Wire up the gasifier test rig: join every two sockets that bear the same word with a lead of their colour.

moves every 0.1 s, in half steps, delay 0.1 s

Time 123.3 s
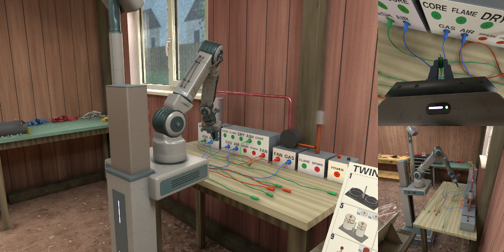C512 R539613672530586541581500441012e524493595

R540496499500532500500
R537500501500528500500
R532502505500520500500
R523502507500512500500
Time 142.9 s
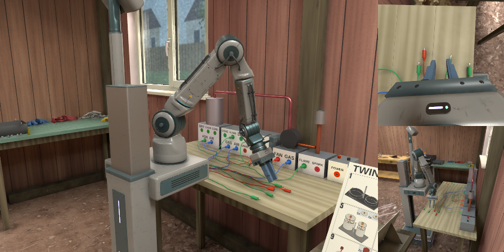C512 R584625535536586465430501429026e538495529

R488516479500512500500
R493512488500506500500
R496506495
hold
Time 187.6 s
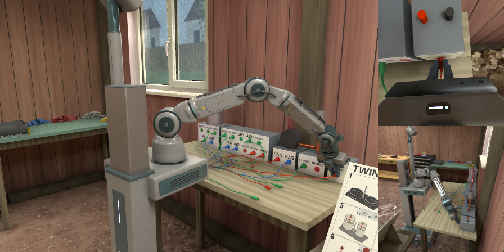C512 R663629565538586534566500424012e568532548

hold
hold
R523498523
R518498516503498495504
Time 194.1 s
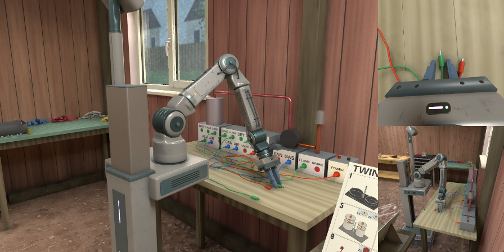C512 R595638556533587462425500434026e542509595

R500500500500500500474
hold
hold
hold
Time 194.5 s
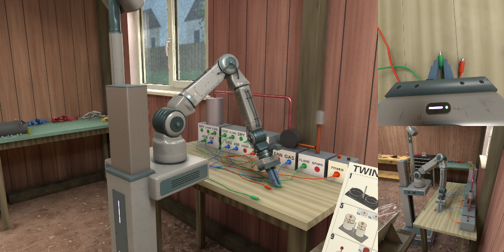C512 R595638556533587462425500434011e542509595

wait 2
R497494502500500500504
R497486505
R494474512500494500500
R492464519500488500500
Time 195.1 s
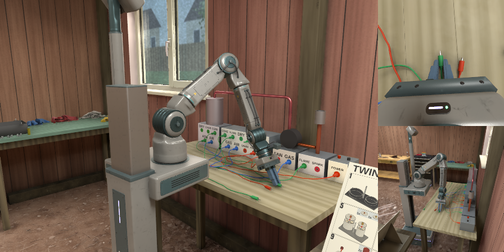C512 R595636557533587463425500434011e540505594

R489456531500482500500
R488454540498476501500
R488458546500468500500
R488464550500466500500
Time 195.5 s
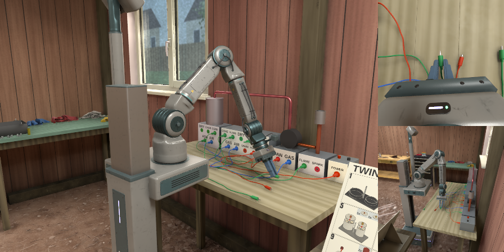C512 R593627564539586468436500423012e531497593

R488472556501464502500
R487478558501464502500
R486482560500464500500
R485486565500464500500
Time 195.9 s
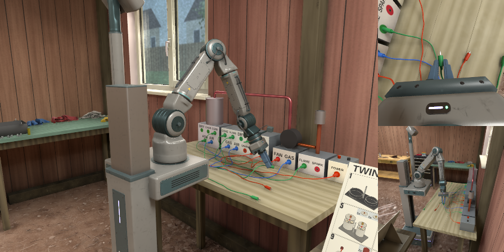C512 R590621576546587480459500409012e525490590

R484488566500464500500
R485490565500466500500
R482490565501466502500
R481490566501464502500
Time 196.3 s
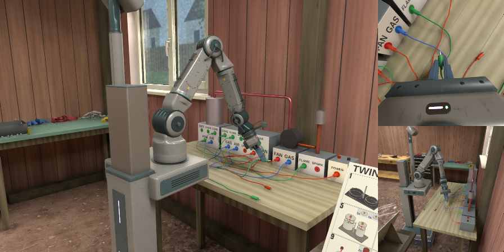C512 R586619590550587492484500401012e522487587

R482488565500464500500
R482488565500464500500
R481488566500464500500
R481486563500464500500
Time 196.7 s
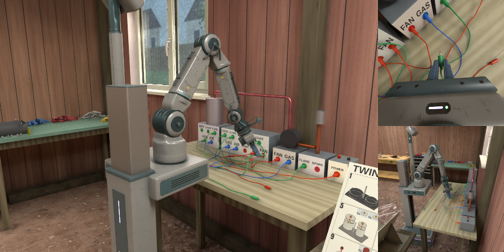C512 R582616604550587505511500401012e519485586

R481486563501464502500
R484486564501464502500
R488488563500464500500
R491492563500464500500
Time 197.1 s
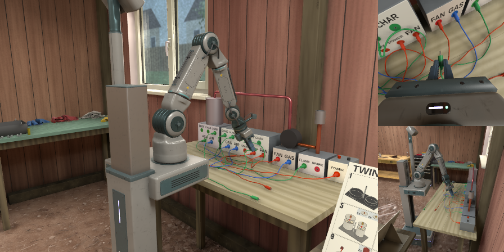C512 R578613618546587518537500407012e518484584

R498496562501466502500
R504498560501468502500
R508500552502472499500
R509504544502480499500
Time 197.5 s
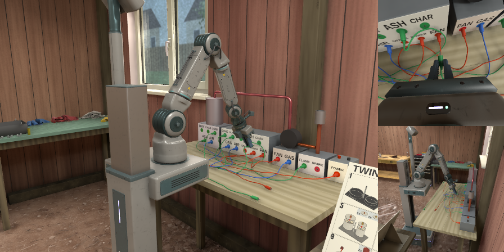C512 R578612631540587529559500419012e522486583

R512504531500488500500
R509504518500494500500
R503502508
R501500502
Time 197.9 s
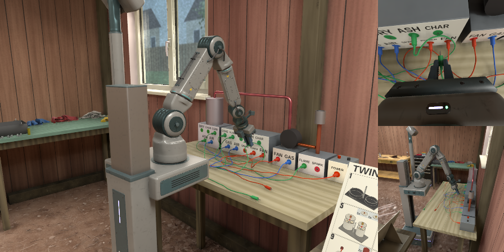C512 R580613636538587533565500424012e525488585

hold
hold
hold
R508500507
R517500515
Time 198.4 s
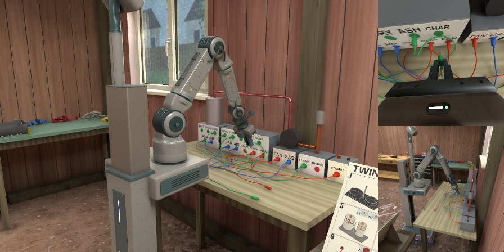C512 R580613637538586533565500424012e525488585

R527502525
R531502526
R530502525
R523500520
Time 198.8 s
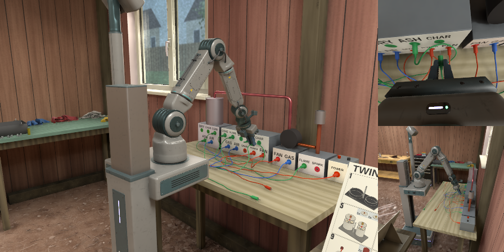C512 R586613642538587533565500424012e526491590

R518500516
R518498516
R517500515502500499500
R520500515503500498500
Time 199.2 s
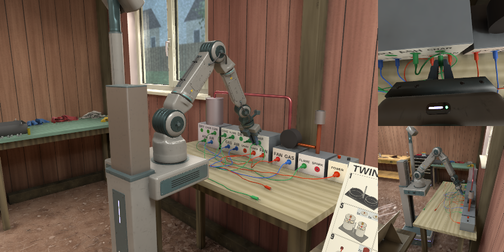C512 R590613645538587533565500424012e527493593

R521498517503500495500
R523498520505500493500
R522498518
R525498521505500493500
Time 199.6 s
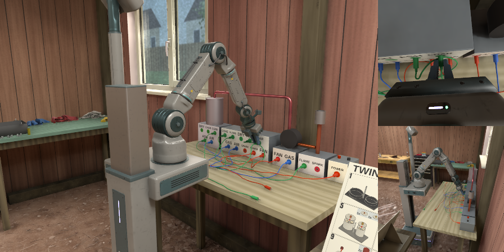C512 R591613646539586533565500424012e528494593

hold
R522498518505500493504
hold
hold
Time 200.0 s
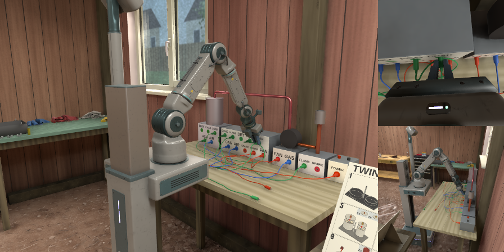C512 R592613647539586534565500424012e529495593

hold
R514498512502500496500
R508498507500500497500
R501498502500500500500
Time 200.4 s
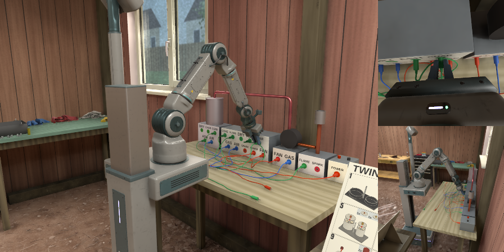C512 R592613647539586533565500424012e528494593

R498500497498500501500
hold
R496500498
hold
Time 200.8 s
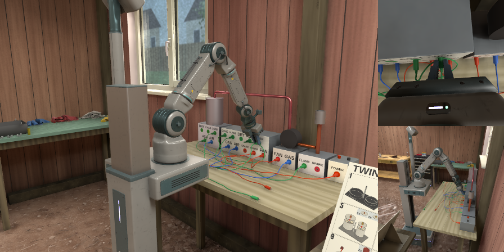C512 R592613647539586533565500424012e527494594

hold
R496500498500500503510
hold
hold
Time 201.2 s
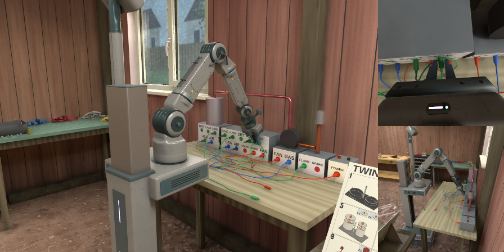C512 R592614647538587533565500424022e527494594

R499498498
R498498497500500500504
R492494493
R480488491500498500500
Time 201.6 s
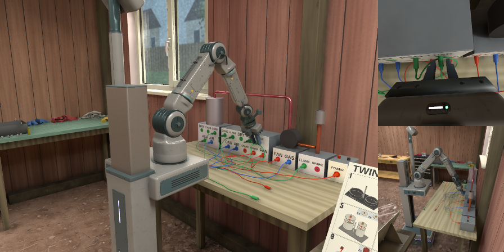C512 R591613646538587533565500424026e527493593

R463480486500494500500
R443478479500490500500
R423476480500484500500
R406480488500476500500
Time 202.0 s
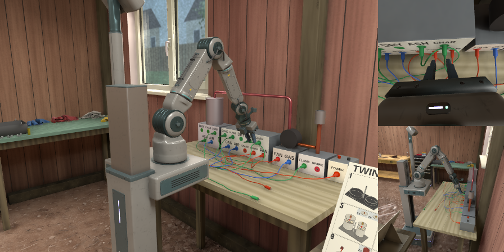C512 R579608642535587536571500429026e522487585

R396488498500472500500
R396498513500470500500
R399504534501468502500
R405508554500464503500
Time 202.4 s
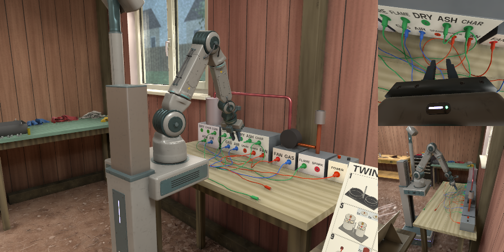C512 R557607645527586543585500447026e518483579

R414508568498464501500
R416508577500464500500
R416506581501462502500
R417504579501462502500
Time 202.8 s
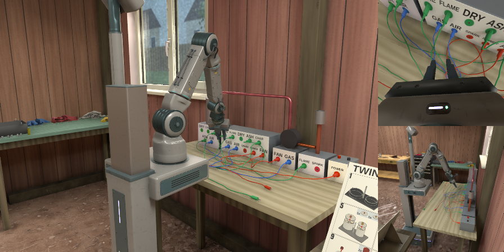C512 R539609660514587548596500472026e517485586

R413502574500464500500
R408500568500464500500
R404498563500464500500
R403500558501464502500
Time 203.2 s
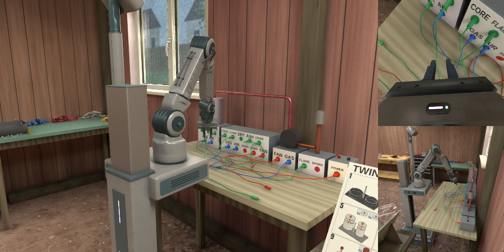C512 R519609675501587550600500498026e514487595

R398500555501464502500
R400500554500466500500
R397504551500466500500
R397508551500466500500
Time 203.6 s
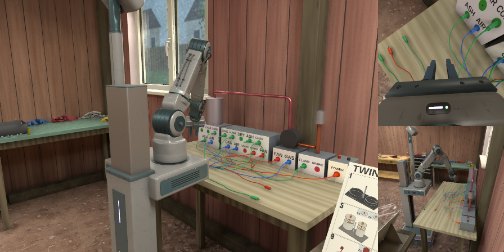C512 R497609687488587548597500524026e509490603

R402514550500466500500e476526550
R403522548501466502500e478534556
R405532547501466502500e482544558
R412542544500468500500e483550559
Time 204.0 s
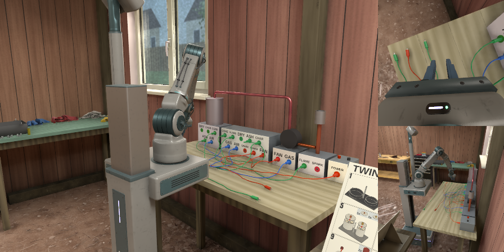C512 R476614697476587544588500548026e504498615

R418546542500472500500
R430544535500476500500
R447540527500482500500
R465530517501488502500
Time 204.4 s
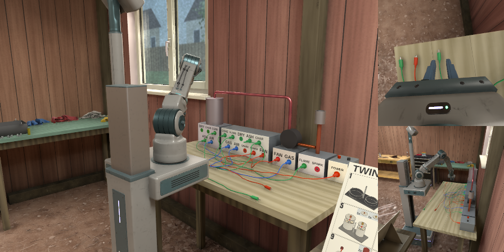C512 R461623705468587538578500563026e500508626

R480520511
R492510506
hold
hold
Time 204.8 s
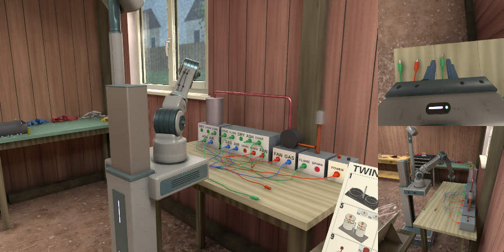C512 R458626706467586538576501565026e500511629

R502500499
hold
hold
R502510499499502498500
R503522498500504497500
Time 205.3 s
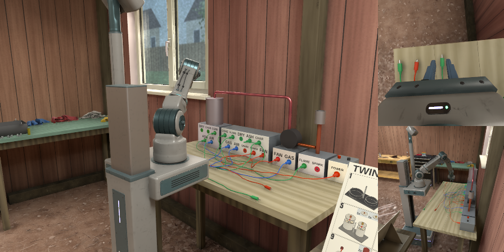C512 R459627706467586538576501565026e500512629

R504534499502506499500
R506538498500506500500
R504534499500504500500
R502528499
